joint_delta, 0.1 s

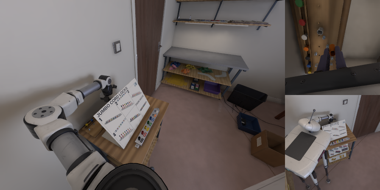R joints -47 97 103 81 80 84 -8, 806 91 107, -10 4 -99, -40 -92 0, 15. Torso joints 677. Base. Camera 251 -21 676, 72 -19 -66, -25 -97 0

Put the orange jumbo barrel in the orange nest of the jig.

R508539469479465544513485 B500500500
